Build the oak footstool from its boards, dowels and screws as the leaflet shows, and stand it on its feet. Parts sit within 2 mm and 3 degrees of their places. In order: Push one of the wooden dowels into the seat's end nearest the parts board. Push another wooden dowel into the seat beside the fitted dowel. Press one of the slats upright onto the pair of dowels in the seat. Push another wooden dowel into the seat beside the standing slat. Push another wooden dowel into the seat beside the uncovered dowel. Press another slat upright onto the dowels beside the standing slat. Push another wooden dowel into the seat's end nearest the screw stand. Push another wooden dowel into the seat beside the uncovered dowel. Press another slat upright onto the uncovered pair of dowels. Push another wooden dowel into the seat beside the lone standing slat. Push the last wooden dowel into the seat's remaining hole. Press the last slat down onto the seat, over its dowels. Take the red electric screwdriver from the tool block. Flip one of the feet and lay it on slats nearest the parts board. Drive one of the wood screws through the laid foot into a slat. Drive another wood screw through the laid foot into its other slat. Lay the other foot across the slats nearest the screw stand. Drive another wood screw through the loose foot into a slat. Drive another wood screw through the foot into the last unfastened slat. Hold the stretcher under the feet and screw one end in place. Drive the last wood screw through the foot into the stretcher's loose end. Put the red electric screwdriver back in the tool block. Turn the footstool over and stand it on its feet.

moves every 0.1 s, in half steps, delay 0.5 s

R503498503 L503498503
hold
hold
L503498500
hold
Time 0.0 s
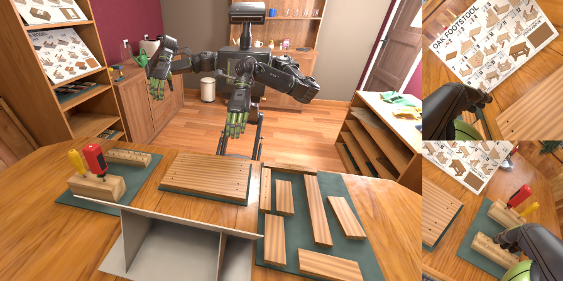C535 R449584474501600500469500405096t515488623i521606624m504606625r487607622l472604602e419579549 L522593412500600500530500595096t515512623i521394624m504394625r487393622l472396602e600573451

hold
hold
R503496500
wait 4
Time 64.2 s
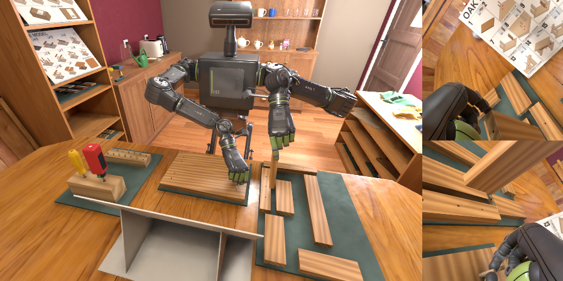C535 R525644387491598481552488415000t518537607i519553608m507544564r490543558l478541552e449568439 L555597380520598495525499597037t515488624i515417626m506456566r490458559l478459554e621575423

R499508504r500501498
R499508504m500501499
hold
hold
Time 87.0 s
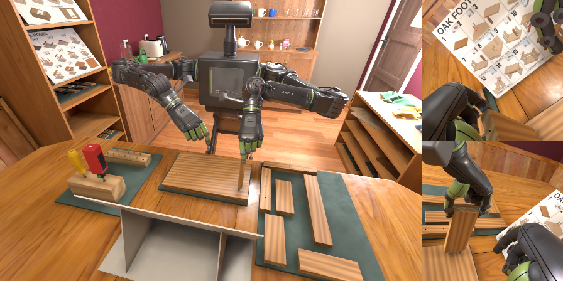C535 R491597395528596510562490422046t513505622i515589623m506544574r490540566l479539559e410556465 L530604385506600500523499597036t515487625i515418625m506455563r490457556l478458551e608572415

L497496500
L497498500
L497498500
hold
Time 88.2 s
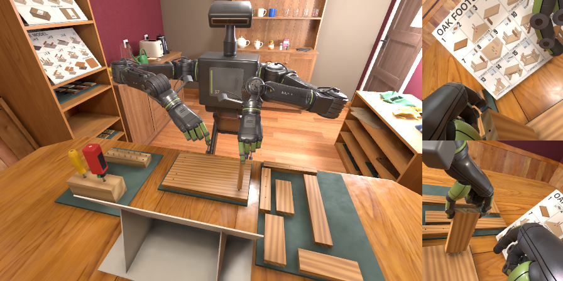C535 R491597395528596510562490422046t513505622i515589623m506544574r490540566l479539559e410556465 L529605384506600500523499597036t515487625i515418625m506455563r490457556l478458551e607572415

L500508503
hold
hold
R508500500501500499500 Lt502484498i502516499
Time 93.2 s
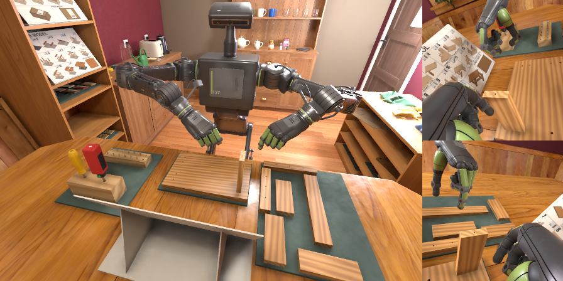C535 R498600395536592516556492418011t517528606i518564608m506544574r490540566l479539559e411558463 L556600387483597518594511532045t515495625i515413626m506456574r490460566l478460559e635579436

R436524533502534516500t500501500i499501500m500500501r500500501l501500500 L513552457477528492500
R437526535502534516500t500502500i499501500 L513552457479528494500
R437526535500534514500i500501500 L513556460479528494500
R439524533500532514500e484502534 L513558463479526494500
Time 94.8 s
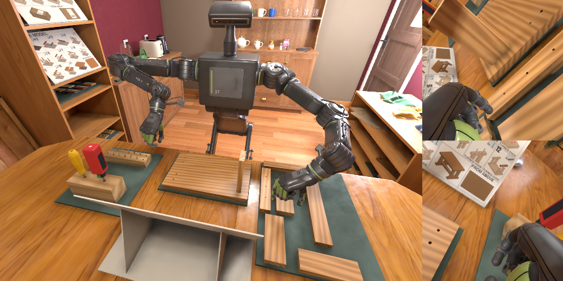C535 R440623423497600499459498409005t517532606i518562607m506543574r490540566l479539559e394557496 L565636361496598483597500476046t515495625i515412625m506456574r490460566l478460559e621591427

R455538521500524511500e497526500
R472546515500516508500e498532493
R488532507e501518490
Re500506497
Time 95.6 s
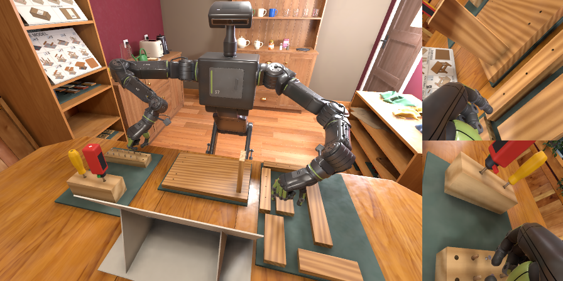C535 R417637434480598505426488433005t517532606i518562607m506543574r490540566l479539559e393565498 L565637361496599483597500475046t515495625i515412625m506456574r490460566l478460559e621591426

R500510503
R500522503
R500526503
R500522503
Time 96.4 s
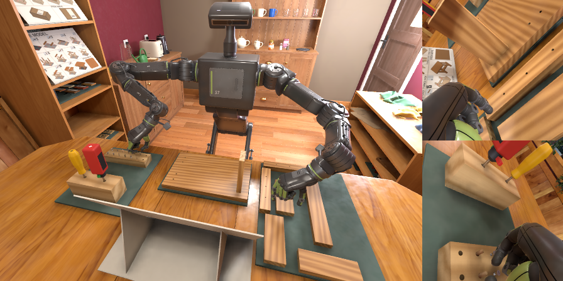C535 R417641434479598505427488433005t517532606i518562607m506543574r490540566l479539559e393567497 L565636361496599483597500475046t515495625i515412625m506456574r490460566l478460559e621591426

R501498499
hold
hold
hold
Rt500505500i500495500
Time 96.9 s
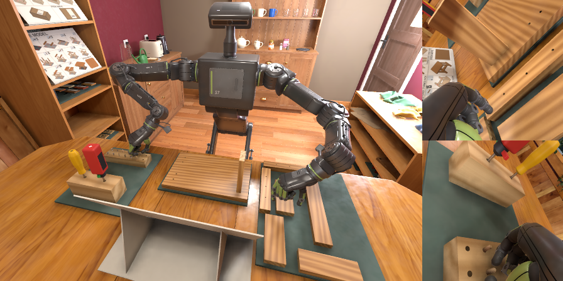C535 R417643434479598505427488433005t517532606i518562607m506543574r490540566l479539559e393568497 L565636361496599483597500475046t515495625i515412625m506456574r490460566l478460559e621591426

hold
Ri500495500
Ri500495500
Ri500495500
Rt500497500i500500499
Rt501500498i501499498m500500498r500500498l500500499
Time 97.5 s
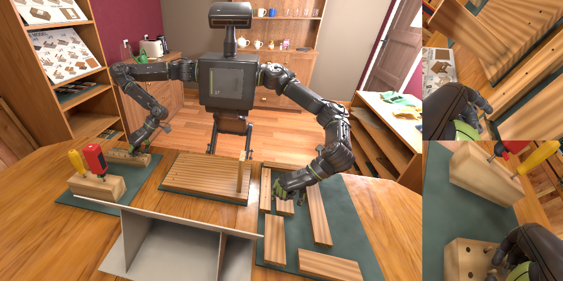C535 R417643434479598505427488433002t517535607i518559608m506543574r490540566l479539559e393568496 L565636361496599483597500475046t515495625i515412625m506456574r490460566l478460559e621591426

Rm500500497r500500497l500500498
R500490503t500503498i500497499m500500497r500500497l500500497
R500478503t500502500m500500497r500500497
R501466501m500500497r500500497l500500498
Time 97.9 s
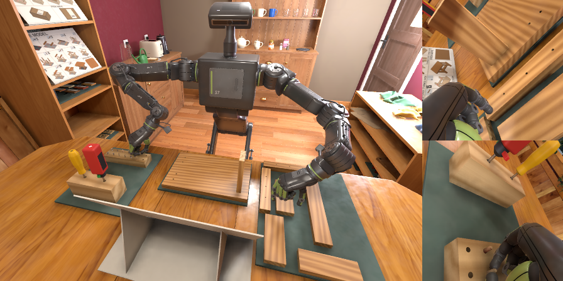C535 R417643434479598505427488433000t517536607i519555608m506543574r490540566l479539559e393568496 L565636361496599483597500475046t515495625i515412625m506456574r490460566l478460559e621591426

R501456501m500500497l500501498e499482510
R517454499500494500500t500503499i500498499m500500497r500501498e503476497
R546458491500484500500m500501498l500501499
R573472483500474500500r500501499l500501499 L500498500
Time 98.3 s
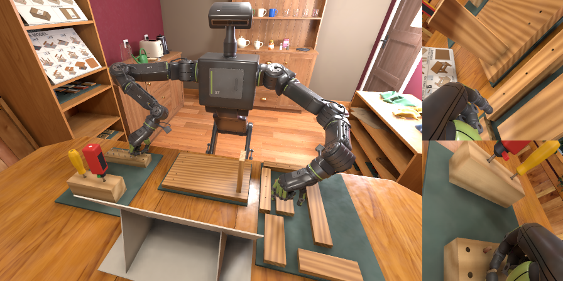C535 R417642434479598505427488433000t518536605i519554607m506543571r490540563l479539557e393567497 L565637361496599483597500475046t515495625i515412625m506456574r490460566l478460559e621591426

R591488481500468500500
R598496480500466500500
R598500480500466500500e531490423
R598500480500466500500e537490422
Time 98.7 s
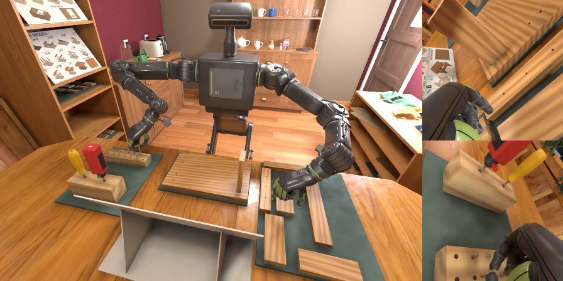C535 R420633433479598504429488431000t518536606i519554607m507544567r490541560l479540555e393563496 L565636361496598483597500475046t515495625i515412625m506456574r490460566l478460559e621590426

R598498480500464500500e541494426
R597498481500466500500e543498431
R596498480499466499500e547498435
R597500478499464499500e552502439
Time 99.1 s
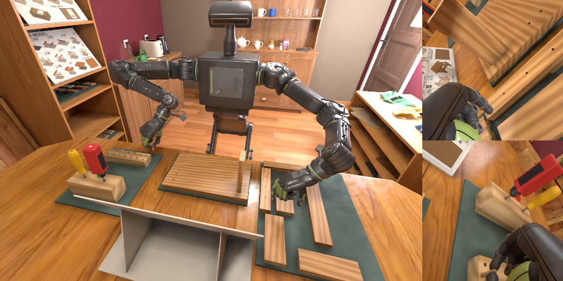C535 R440631428479598499447488416000t517536606i519554607m507544567r490541560l478541554e399561481 L565637361496599483597500475046t515495625i515412625m506456574r490460566l478460559e621590426

R597498478499464499500e549500445
R596500480501466499500e555500447
R596498480501466499500e556498451
R596500480499464499500e561500456
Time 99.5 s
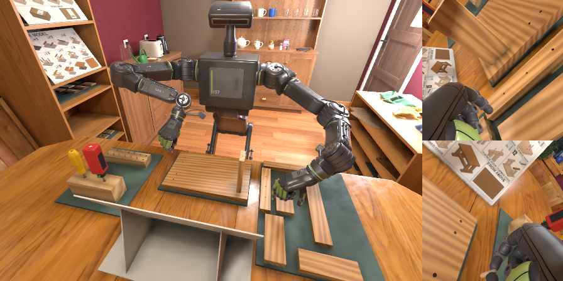C535 R461631423479598494471488405000t517536606i519554607m507544567r490541560l478541554e409561465 L565637361496599483597500475046t515495625i515412625m506456574r490460566l478460559e621590426

R596500480499464499500e555504461
R597498478499464499500e555502464
R596498480500466497500e554500469
R596498480499466499500e558500470
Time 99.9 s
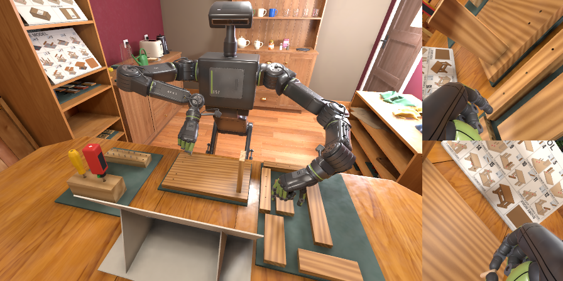C535 R483631418482598489497489401000t517536606i519554607m507544567r490541560l478541554e421560453 L565636361496599483597500475046t515495625i515412625m506456574r490460566l478460559e621590426

R594500479499466499500e557504474
R588504479499468499500e550508479
R576520483500470497500e546520483
R555534488500478497500e541528486
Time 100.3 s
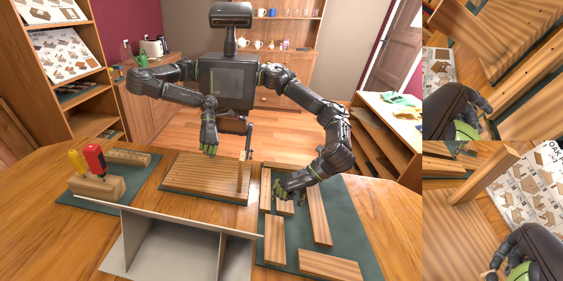C535 R505631412485598484524488404000t517536606i519554607m507544567r490541560l478541554e435560445 L565636361496599483597500475046t515495625i515412625m506456574r490460566l478460559e621590426

R527544495499490499500
R508536500499496499500
R499520501
hold
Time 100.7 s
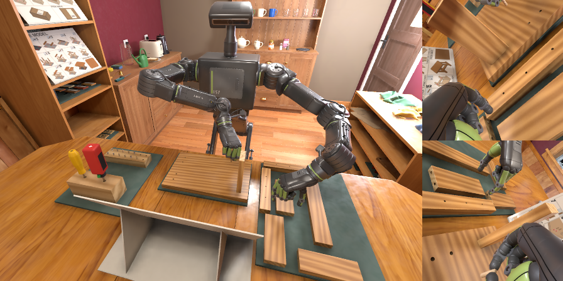C535 R526633408490598482547489412000t517536606i519554607m507544567r490541560l478541554e447562440 L565637361496599483597500475046t515495625i515412625m506456574r490460566l478460559e621591426

hold
hold
hold
hold
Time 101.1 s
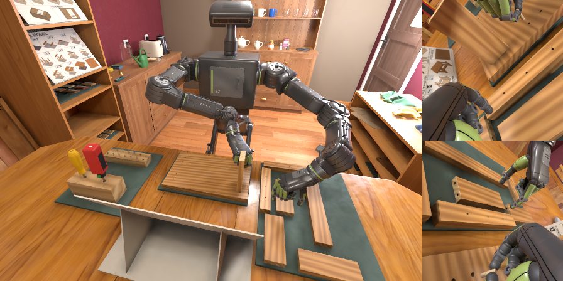C535 R532641406491598481554488416000t517536606i519554607m507544567r490541560l478541554e450568438 L565637361496599483597500475046t515495625i515412625m506456574r490460566l478460559e621590426

hold
hold
hold
hold
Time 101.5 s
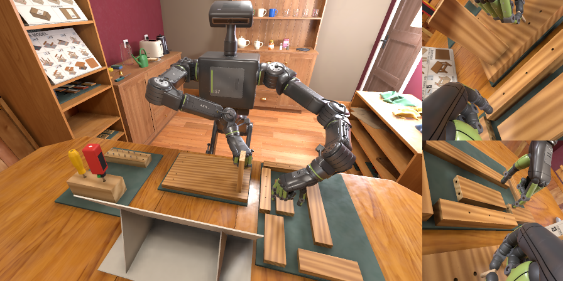C535 R532641406492598481554488416000t517536606i519554607m507544567r490541560l478541554e450568438 L565637361496599483597500475046t515495625i515412625m506456574r490460566l478460559e621590426

hold
hold
hold
hold
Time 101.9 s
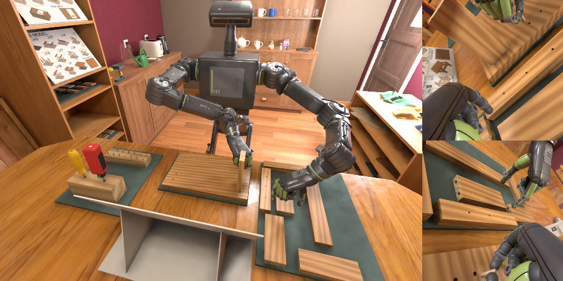C535 R532641406492598481554488416000t517536606i519554607m507544567r490541560l478541554e450568438 L565637361496599483597500475046t515495625i515412625m506456574r490460566l478460559e621590426

hold
R502500504504500498500
R504500507508500497500i501497499m500500499r499501499
R506500505508500497500r499501498l500500499
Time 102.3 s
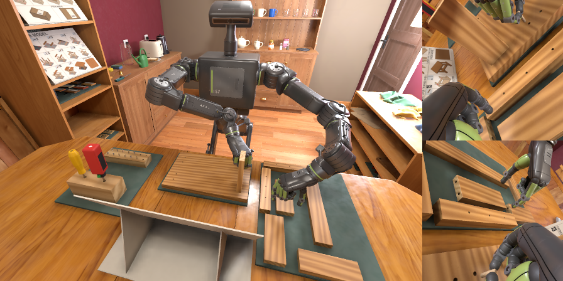C535 R532641406492598481554488416000t517536606i519554607m507544567r490541560l478541554e450568438 L565637361496599483597500475046t515495625i515412625m506456574r490460566l478460559e621590426

R504502504507500498500i501496499
R503504503t501503499m500500499
R499504501
R496504499500500500500t501504499m500500499l501500499
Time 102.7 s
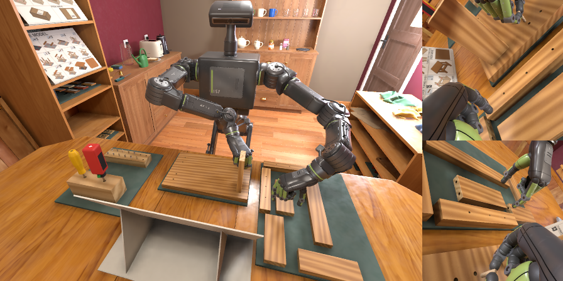C535 R532642406492598483554490416000t517536606i519554607m507544567r490541560l478541554e450568438 L565637361496599483597500475046t515495625i515412625m506456574r490460566l478460559e621590426

R497504497
R499504499
R500504503
R499502504
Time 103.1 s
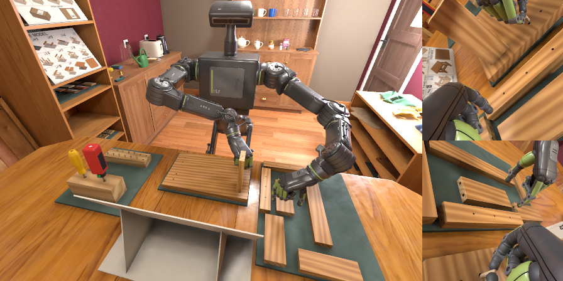C535 R533643407493599487553493416000t518536606i520553608m507544565r490542558l478541553e450569438 L565637361496599483597500475046t515495625i515412625m506456574r490460566l478460559e621590426

hold
hold
hold
R497502503t501505497i501494496r500501499
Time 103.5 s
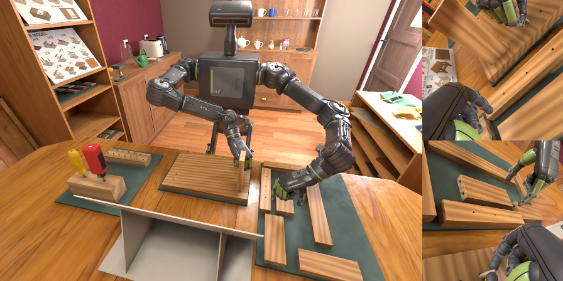C535 R533644406493599487554493416000t518537606i520553608m507544565r490542558l479541552e450569438 L565637361496599483597500475046t515495625i515412625m506456574r490460566l478460559e621590426

Rt501506497m500500499l500501499
R499506504r500501499
R497508506m500501499
Rm500501499r500500499
Ri500493497
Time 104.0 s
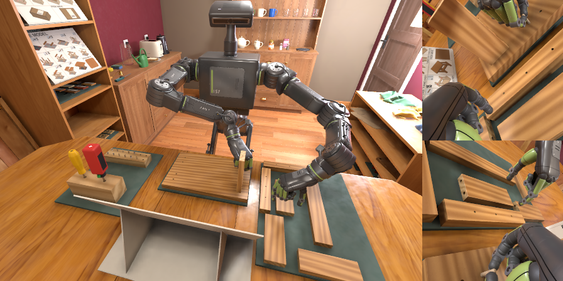C535 R533644406493599487553493416000t518537606i520553608m507544565r490542558l479541552e450570438 L565637361496599483597500475046t515495625i515412625m506456574r490460566l478460559e621590426

hold
hold
Rt501502499i501496498
Rt500499500i501500500
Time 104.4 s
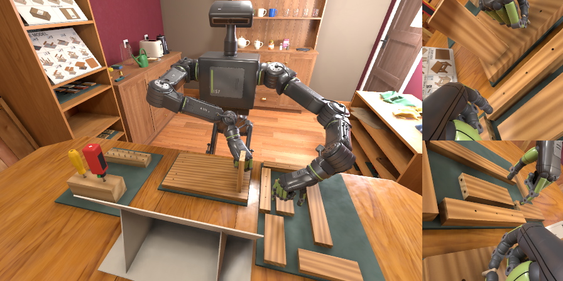C535 R533645406493599487553493416000t518538605i520554607m507545563r490543557l478542551e450570438 L565637361496599483597500475046t515495625i515412625m506456574r490460566l478460559e621590426

Rt500498500i500502500
Rt500496501i500504500
Rt500495501i500504499
Rt500498500
Ri500503500m500499502r500499502l500499501
Rt500499500i499502501m500499505r500498504
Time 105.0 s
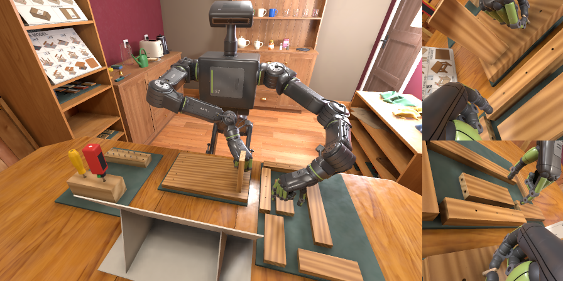C535 R533645407493599487553493416000t518537605i519555608m507545563r490543556l478542551e450571438 L565637361496599483597500475046t515495625i515412625m506456574r490460566l478460559e621590426

R500486500506502503500t500499501i499502501m500500506r500499503l501498505
R500464500514502508500m500500506r500499507l500499503
R497460509520502511500m500500505l501498504e520448497
R491476522523504511500m500499504l501498503
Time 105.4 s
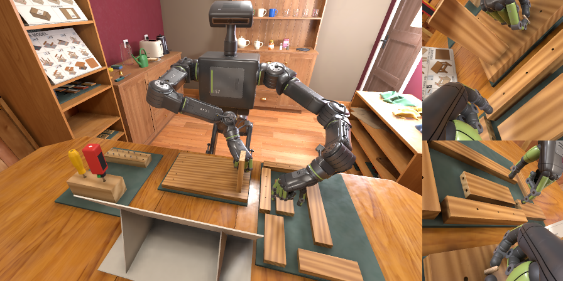C535 R533646407493599487553493416004t518533606i519559607m507545563r490543556l478542551e450571438 L565637361496599483597500475046t515495625i515412625m506456574r490460566l478460559e621590426

R488494524517504508500m500499503r500500502l501499503
R492504514
R496510507
R499512504l500501501
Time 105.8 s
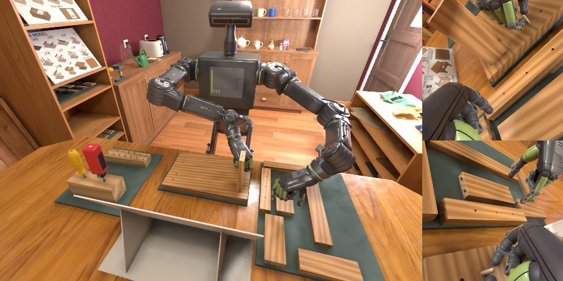C535 R532641407489599495553501415005t518532607i518561608m507544570r490541563l478540555e452564438 L565637361496599483597500475046t515495625i515412625m506456574r490460566l478460559e621590426

R499512504
R497518506501500501500i499501501
R496520507
R495522509
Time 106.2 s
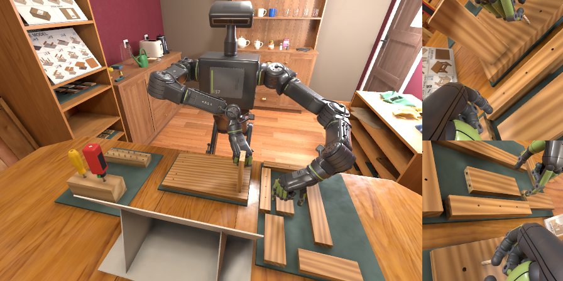C535 R531641411485599505550512414005t518532607i518562608m507543574r490540566l479538558e453563438 L565637361496599483597500475046t515495625i515412625m506456574r490460566l478460559e621590426

R495520509i499502503
R496518510i499502504
hold
Ri499503505
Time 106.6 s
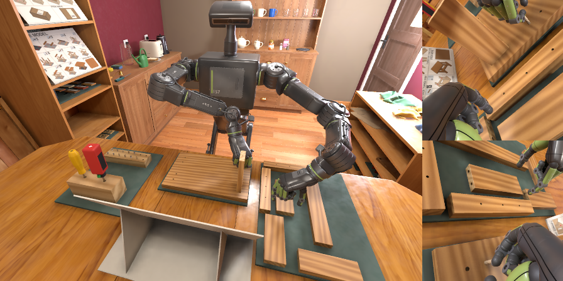C535 R531642411485599504550511414004t518532607i518560606m507543574r490540566l479539559e453564438 L565636361496598483597500475046t515495625i515412625m506456574r490460566l478460559e621590426

R495516509i499503506
R495500509i499504506 L501510501
R495472509 L506530503
R479452508501506501500e482462508 L507544504
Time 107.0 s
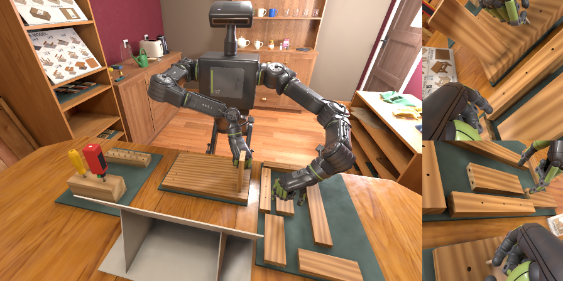C535 R531643411485599504550511414004t518533607i518560605m507543574r490540566l479539559e453565438 L565637361496599483597500475046t515495625i515412625m506456574r490460566l478460559e621590426

R451444509499516501500i500499499e465456514 L503544503
R423458512494524503500i500498497e448466520 L499530504
R404478514494530503500e439478525
R397496516494534503500e436490528
R396498515494536503500e435492532
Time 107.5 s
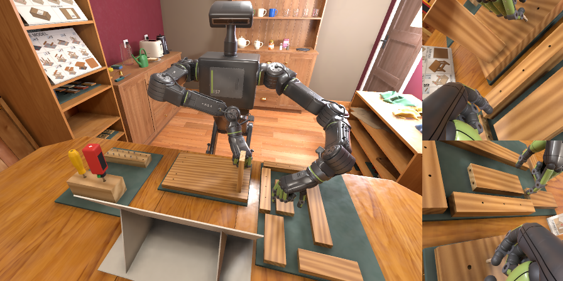C535 R530639412485599505550512414006t518533607i517564611m507543574r490540566l479539559e451560439 L566641361496599484597500475046t515495625i515412625m506456574r490460566l478460559e621593427

R394498516495536506500e435496535
R394498516495536506500e438496537
R394498516494536503500e438498543 Lt500499499
R396498515493536504500e439498544
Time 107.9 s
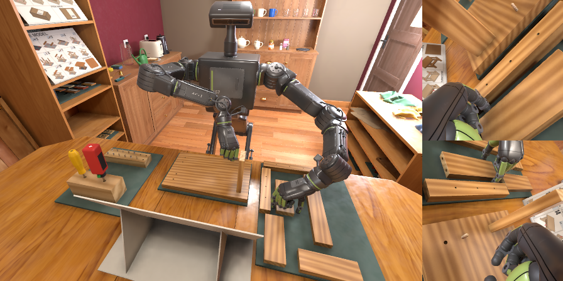C535 R513632414484599504532509406005t518532607i518562608m507543574r490540566l479539559e438555444 L566647361496599483597500475046t515495625i515412625m506456574r490460566l478460559e621594427

R394500513493536504500e445500547
R396500515494536503500 Lt500501500
R396498515494536503500
R396498515493536504500
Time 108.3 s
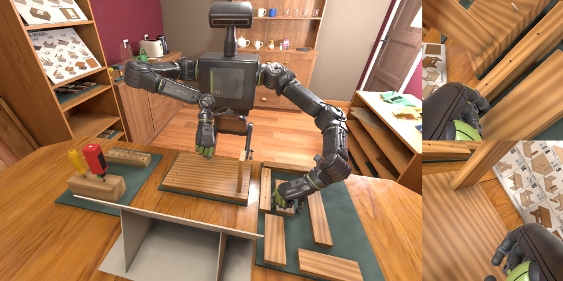C535 R490632417483599504505505400005t518532607i518562608m507543574r490540566l479539559e423554453 L566647361496599483597500475046t515495625i515412625m506456574r490460566l478460559e621594427

R396498515493536504500e454502561
R396498515494534503500e460500564
R396496515494534503500e465506563
R396498515493536504500e465508563
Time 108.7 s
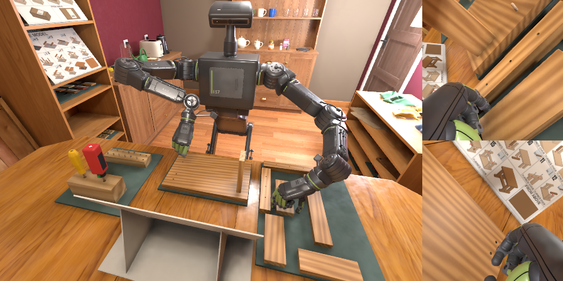C535 R467632420483598504478500402005t518532607i518562608m507543574r490540566l479539559e410555465 L566647361496599483597500475045t515495624i515412625m506456574r490460566l478460559e621594427

R396500515493536504500e471512560
R397500513494536503500e472526562
R413510511496530504500e479532549
R439530509497520503500
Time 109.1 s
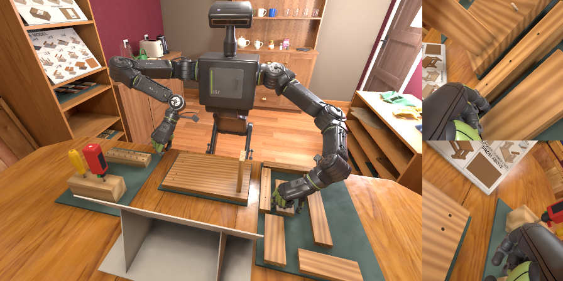C535 R444632423481598504453495412005t518532607i518562608m507543574r490540566l479539559e400556479 L566647361496599483597500475046t515495624i515412625m506456574r490460566l478460559e621594427

R470530505499510501500
R489514503499504501500
hold
hold
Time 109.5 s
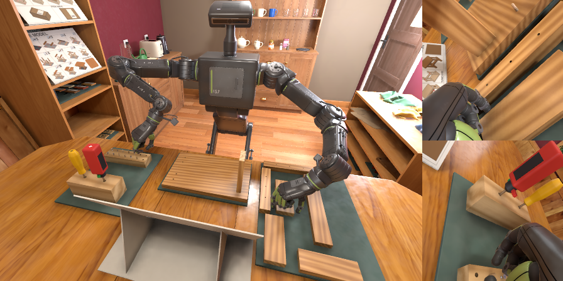C535 R421632426480598505431490428005t518532607i518562608m507543574r490540566l479539559e394561493 L566647361496598483597500475046t515495624i515412625m506456574r490460566l478460559e620594427

hold
hold
R501500501
R504500501
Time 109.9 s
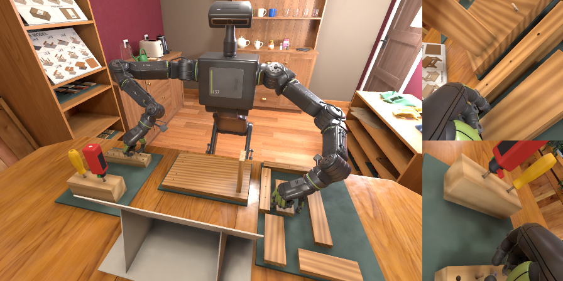C535 R415638427480598505427488433005t518532607i518562608m507543574r490540566l479539559e394563494 L566647361496599483597500475046t515495624i515412625m506456574r490460566l478460559e621594427

hold
hold
hold
R499508501
R499520501500502500500
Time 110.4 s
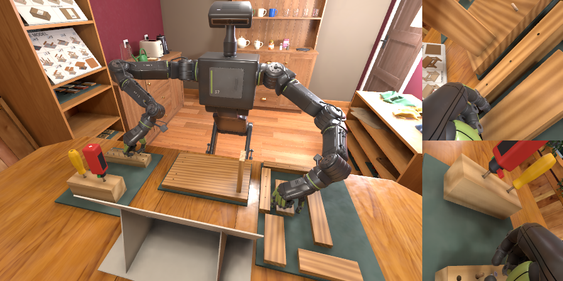C535 R415638427480598505427488433005t518532607i518562608m507543574r490540566l479539559e394564493 L566647361496599483597500475046t515495624i515412625m506456574r490460566l478460559e621594427

R499524501
R499520501
R499510501
R500502503
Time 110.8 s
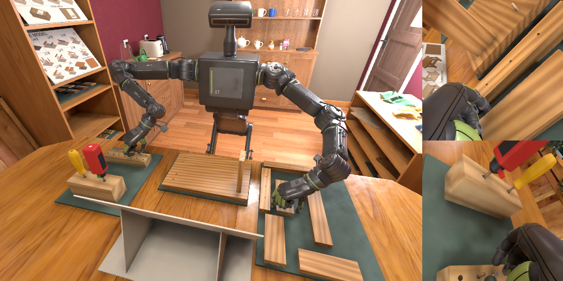C535 R415639427480598505427488433005t518532607i518562608m507543574r490540566l479539559e394564493 L566647361496599483597500475046t515495624i515412625m506456574r490460566l478460559e621594427

hold
hold
Rt500504500i501494500 Lt500494500i500506500
hold
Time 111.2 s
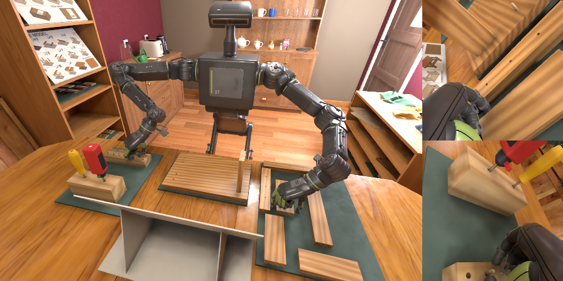C535 R415643427480598505426488433005t518532607i518562608m507543574r490540566l479539559e394566492 L566647361496599483597500475046t515495624i515412625m506456574r490460566l478460559e621594427

Ri501494500 Lt500495500i500506500
Ri501494499 Lt500495500i501499500
Rt500501499i501495499 Lt500499500i501501500
Rt500498499i500499499 Lt500496500i501506500m500500498r500499498l501500499
Rt500501498i500498498m500500499r500500499l500500499 Lt500496500i500509500m500500497r500500497l501500497
